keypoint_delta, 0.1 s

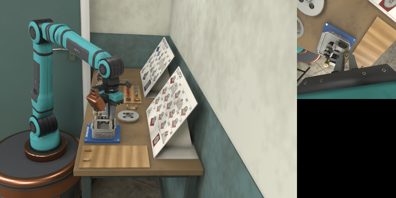R -122 658 1169, 0 100 -1, 73 -1 -69, 13. Camera 776, 3 44 90, 100 -7 0

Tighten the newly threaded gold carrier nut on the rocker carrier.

R500499501521501498480501504
